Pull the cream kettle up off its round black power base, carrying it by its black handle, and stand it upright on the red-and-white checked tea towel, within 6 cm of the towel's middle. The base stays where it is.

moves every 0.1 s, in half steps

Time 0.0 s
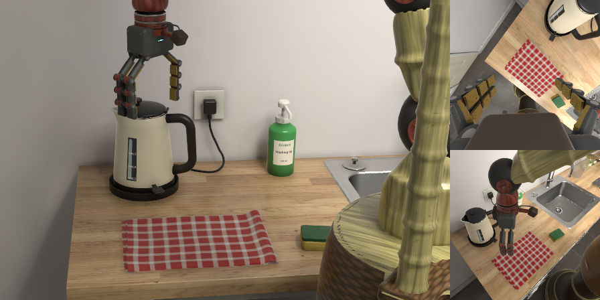C523 R465632622500600500560500580132e542515567

R504496500500500500487
R508500520500496500500
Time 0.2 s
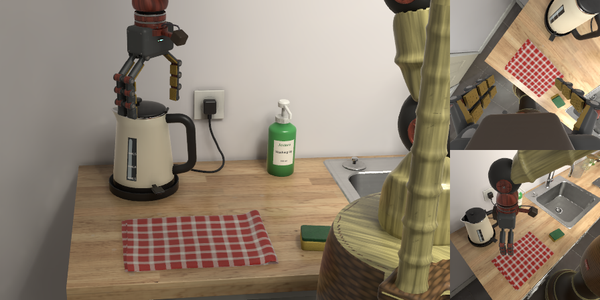C523 R465632622500600500560500580132e542515567

R512504551499488502468
R518508583501482503500
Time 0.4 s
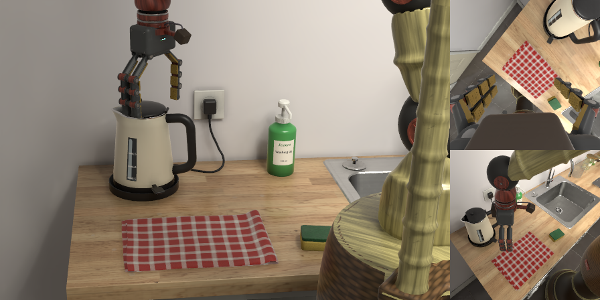C523 R466632626500600500557500582129e541516569

R520512605501478503460
R523512613501476503462
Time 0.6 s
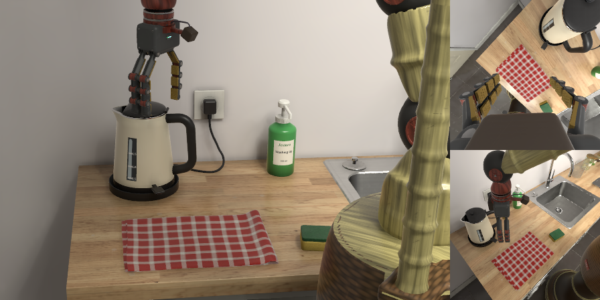C523 R468634640499600500549501587110e541519575

R522512615503474504500
R523510613503474504500
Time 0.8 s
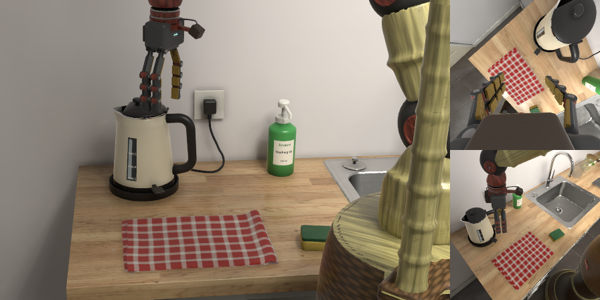C523 R470636652498600500540501592091e540523581

R524512611503474504500
R521514612503474504500
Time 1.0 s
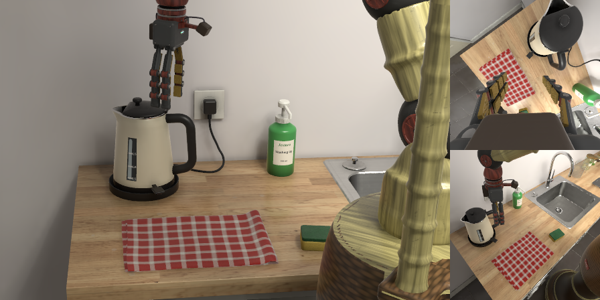C523 R472637663497600499532502595084e540527588

R521516612504474502500
R519522611504476502500
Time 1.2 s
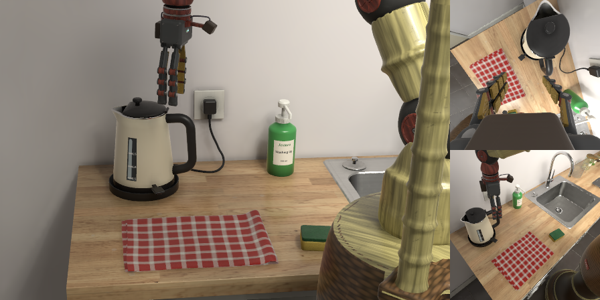C523 R474639675496600499523501597084e539533595

R518528608504476502500
R515536589503480504500
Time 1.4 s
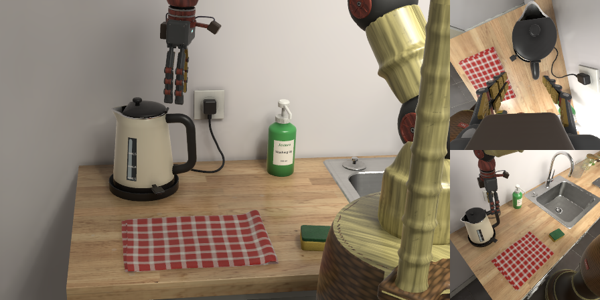C523 R476643686496600499514502599084e538540603

R510542559504488502500
R506532528504496502500
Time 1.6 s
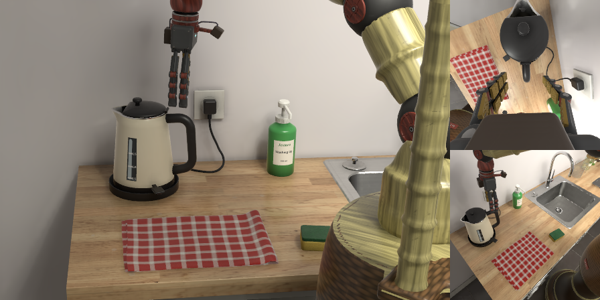C523 R477648692495600499511501599084e538546608

R500514504
hold
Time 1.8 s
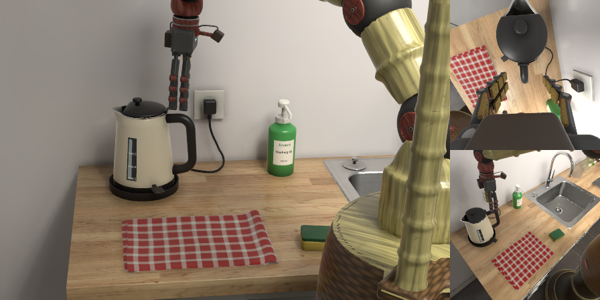C523 R477649692495600500511501599084e538547609

hold
hold
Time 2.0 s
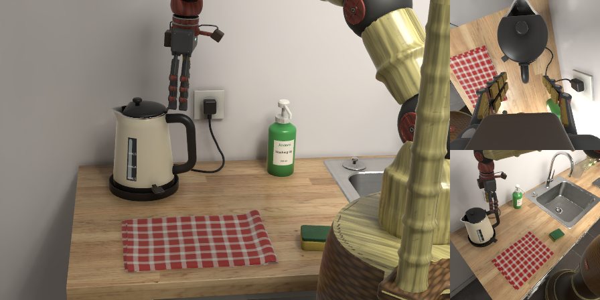C523 R477648692495600500511500599084e538547609

hold
hold
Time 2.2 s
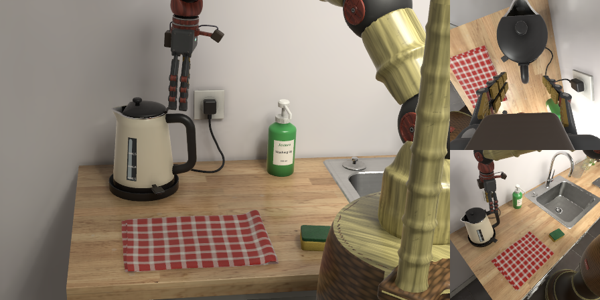C523 R477649692495600500511500599084e538547609

R501494494
hold
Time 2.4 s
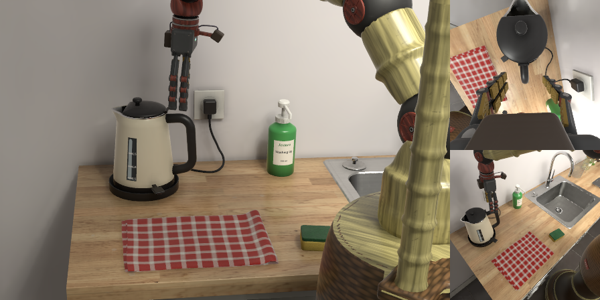C523 R477649692495600500511500599084e538547609

hold
hold
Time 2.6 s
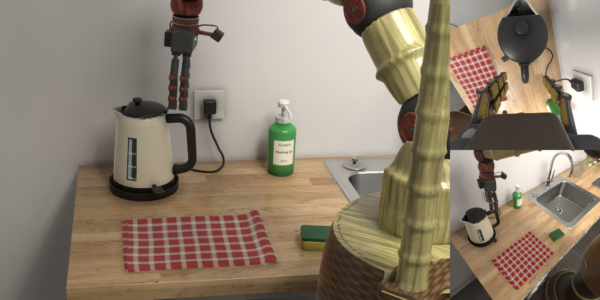C523 R477648692495600500511500599084e538546608

hold
R501520498500498500497
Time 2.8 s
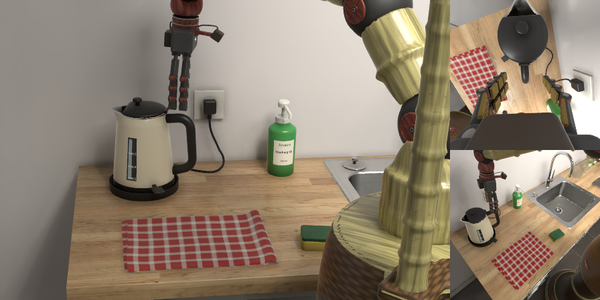C523 R477648692495600500511500599084e538547609

R500544500500496500481
R499570497
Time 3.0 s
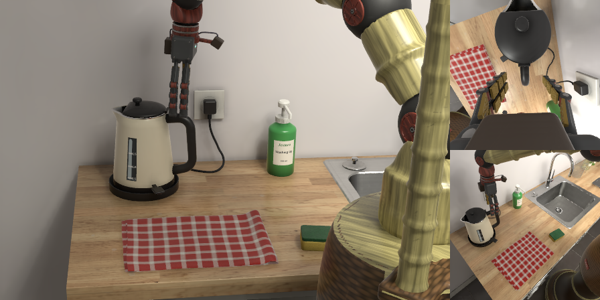C523 R477653692495600500510501600084e537549610

R494576499502500501468
R496578495
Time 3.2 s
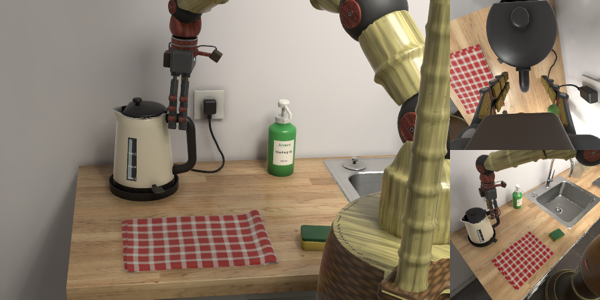C523 R476663693495600500510501600074e536553611

R497568496502500501468
R500556496
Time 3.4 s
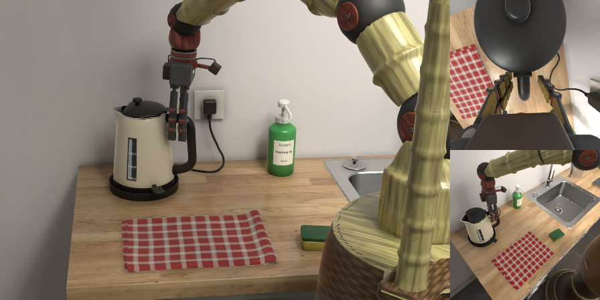C523 R476670692495600500510500600057e535557612

R498546495
R498536495
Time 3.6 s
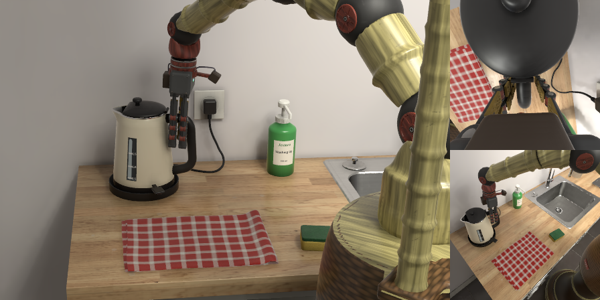C523 R475675692495600500510500600046e534560613

R500524496
R499510497
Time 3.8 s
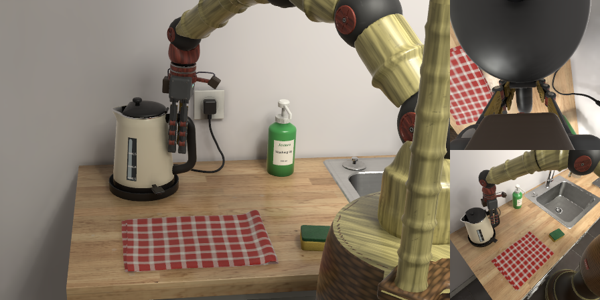C523 R475678692495600500510500600046e534561614

R501500498
hold
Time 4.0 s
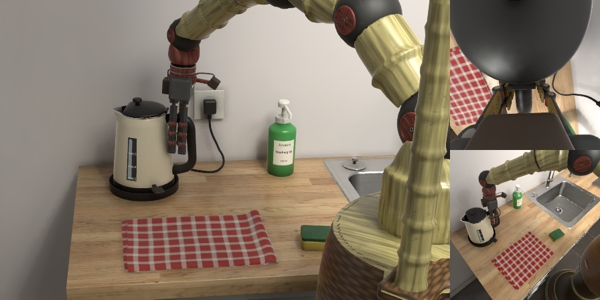C523 R475678692494600500510500600046e534562614

R502496496
hold
hold
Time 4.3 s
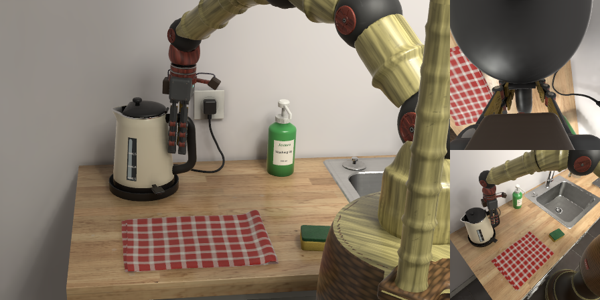C523 R475678692494600500510500600046e534562614

R500494496
R501494494
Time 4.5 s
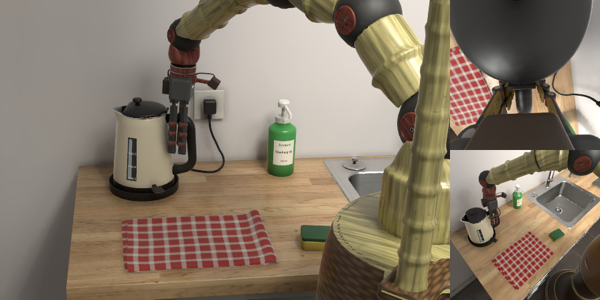C523 R475678692494600500510500600046e534562614

hold
hold
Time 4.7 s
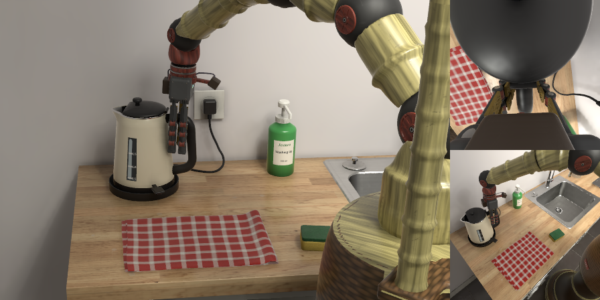C523 R475678692494600500510500600046e534561614

hold
R502496496500500500460
R502496496500500500460
R502496496500500500460
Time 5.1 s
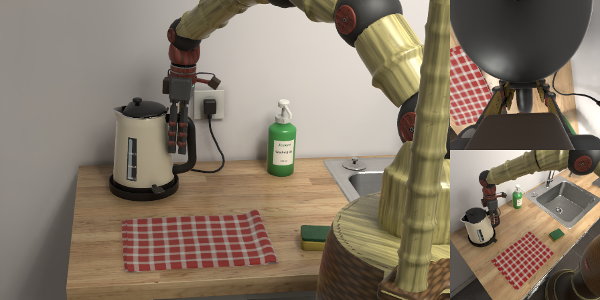C523 R475678692494600500510500600046e534561614

hold
hold
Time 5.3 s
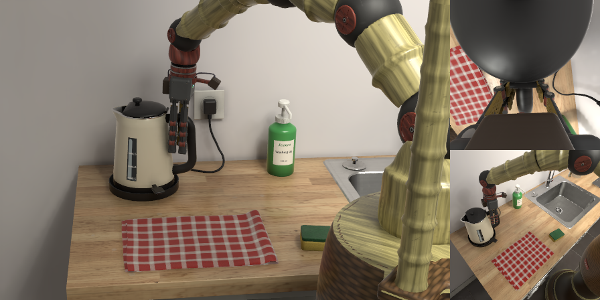C523 R475678692494600500510500600039e534562614

R500496496500500500460
R500496496500500500465
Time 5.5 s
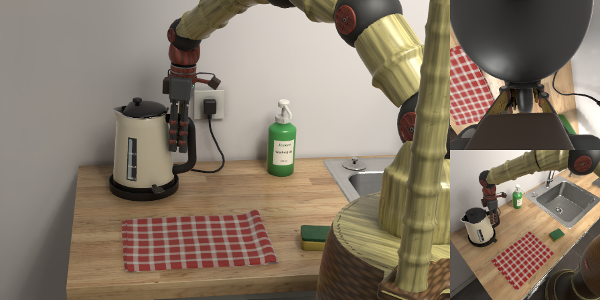C523 R475678692494600500510500600022e534562614

hold
hold
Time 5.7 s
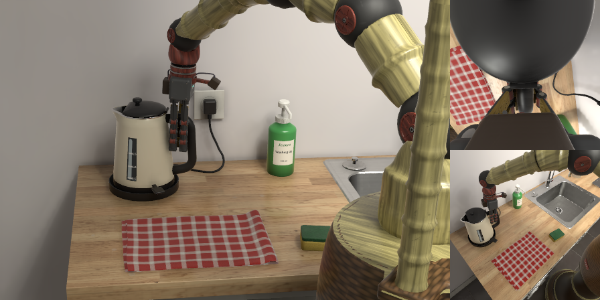C523 R475678692495600500510501600019e534562614

hold
hold
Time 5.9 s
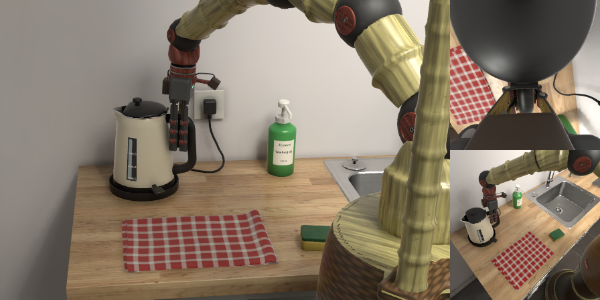C523 R475678692495600499510501600017e534562614

R500494500
hold
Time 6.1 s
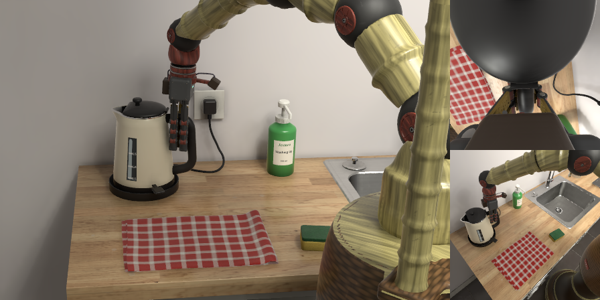C523 R475678692495600500509501600017e533562614

R498488499502500505500
R496480500503500508500
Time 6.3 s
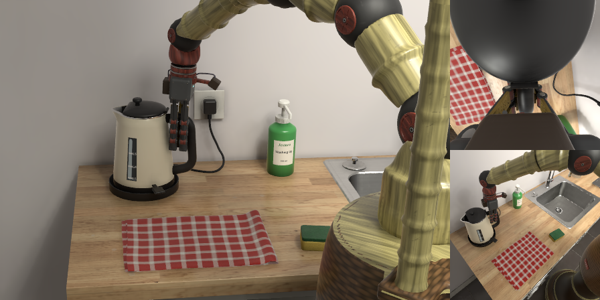C523 R475678692493600500509501600017e534562614

R496468498503500508500
R499454497502502505500
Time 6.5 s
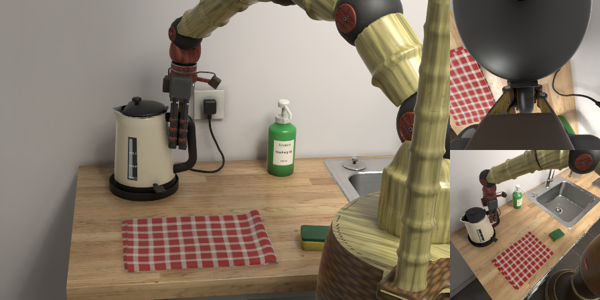C523 R475677692493600500509501600017e534560614

R499442493
R500434491502500510500
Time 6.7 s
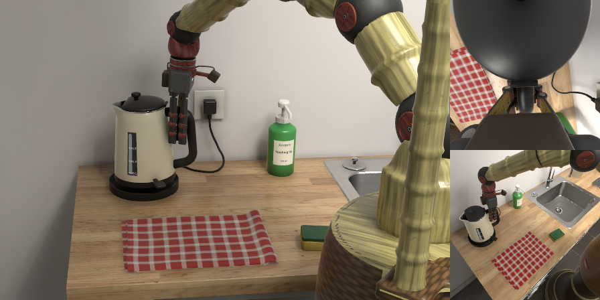C523 R475672692494600500510501600017e534558613

R507428481
R515438476
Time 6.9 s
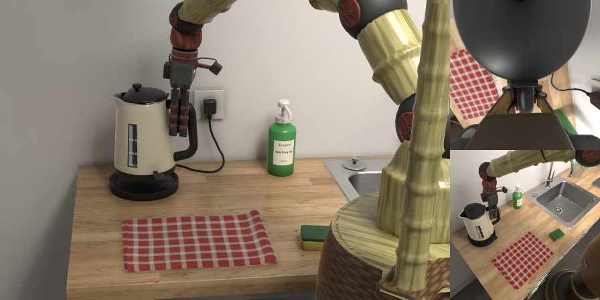C523 R475668690493600500510501600016e536553611

R509458482
hold
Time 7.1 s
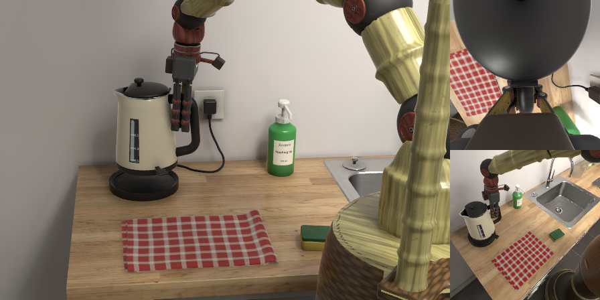C523 R477664688492600500509500600016e537549609

hold
hold
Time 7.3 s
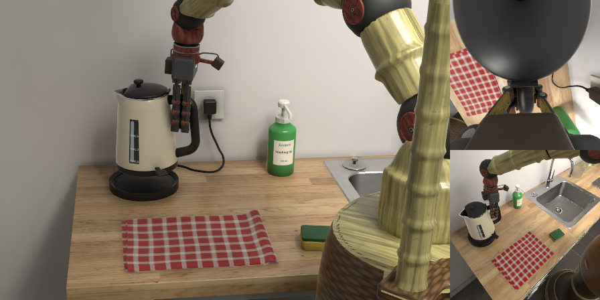C523 R476665689493600500510501600016e537550609

R499486497502500510500
R501484494503500513500
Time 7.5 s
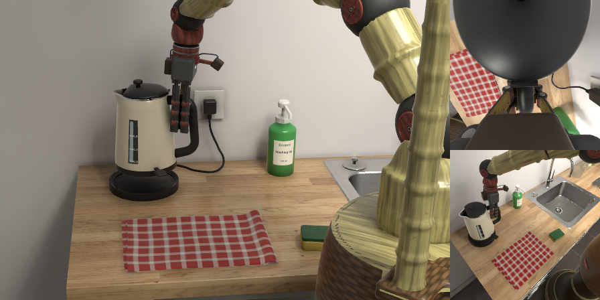C523 R476665689492600500509501600016e537550609

R509484482
R518488464
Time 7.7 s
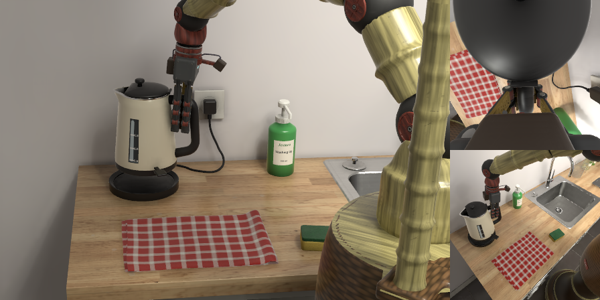C523 R477664687490600501510500600016e538548608

R526490441500500504500
R534492421
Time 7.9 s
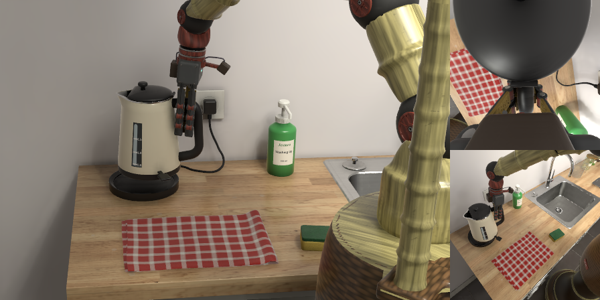C523 R479665683491600501510500600016e539544605

R540492408500498504500
R546492402498498504500
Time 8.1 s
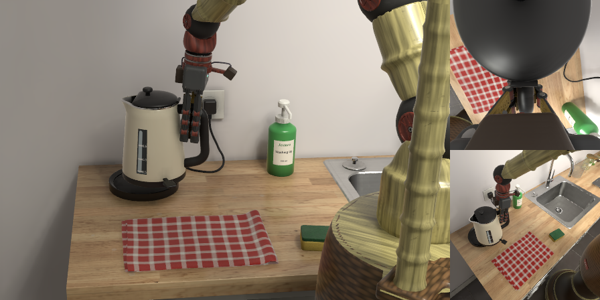C523 R484665672491600502509499600016e542538600

R546494402
R545496404498500504500
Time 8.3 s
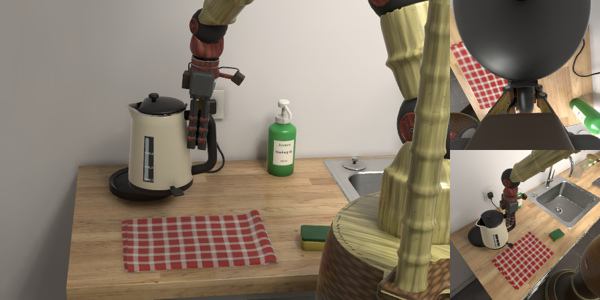C523 R489666662492600501509500600016e544533595

R545496404498500504500
R544494401
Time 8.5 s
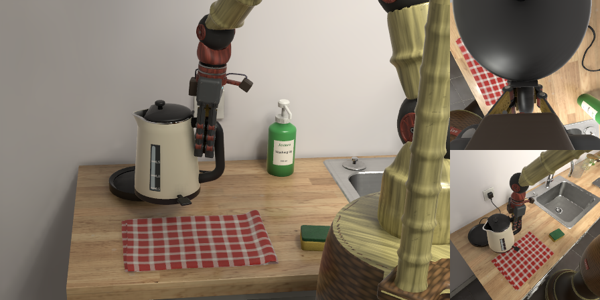C523 R493667652492600501509500600016e547529589

R544494401498500504500
R545494404498500504500
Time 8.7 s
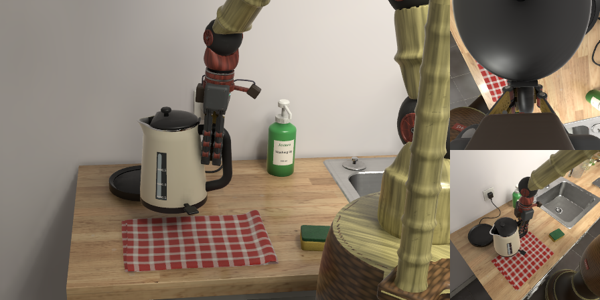C523 R497667645493600501510500600016e549525584

R544494410
R538496418
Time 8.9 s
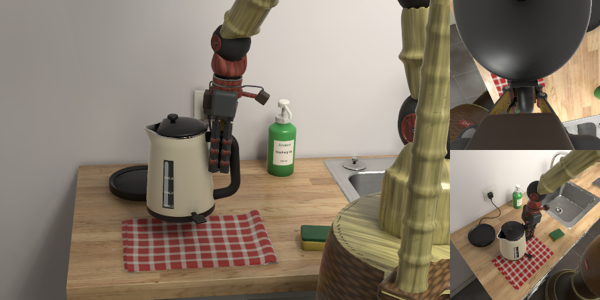C523 R501668635493600501509500600016e552521579

R534504430
R528516440
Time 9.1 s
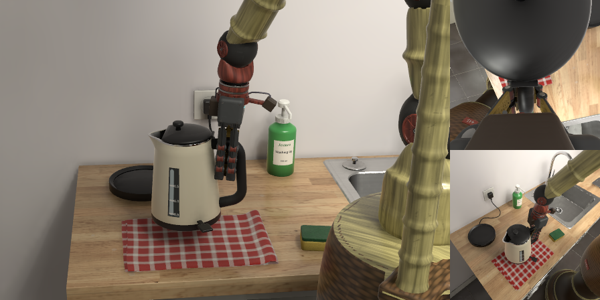C523 R505669626493600501509500600016e553519575

R522526453
R514532469
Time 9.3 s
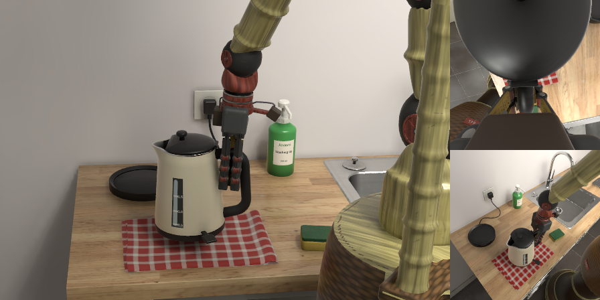C523 R507674622494600500509500600016e553520574

R509532482
R505528491
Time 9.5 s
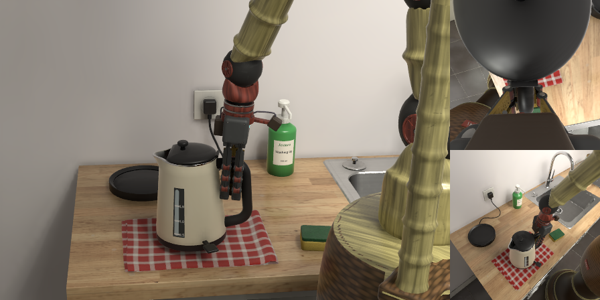C523 R508678621494600500509501600016e552522576

R505518496
R504510497
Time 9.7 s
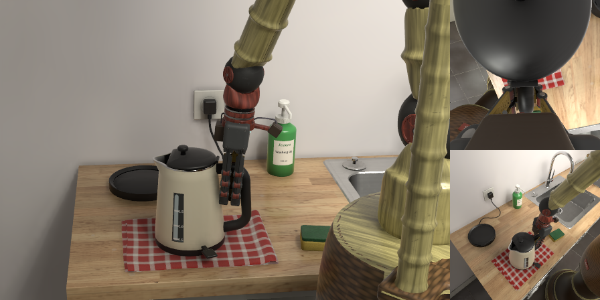C523 R508681621492600500509501600016e551523577

R506504496
R505500496500500500500
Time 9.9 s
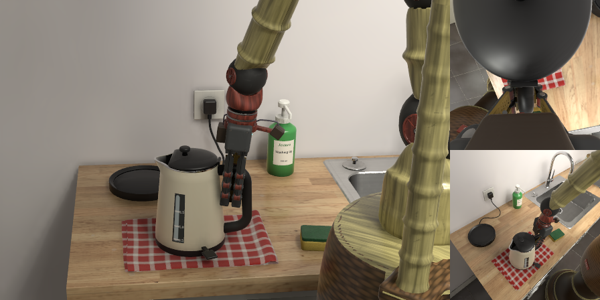C523 R508681621491600500509501600016e551524577

hold
hold
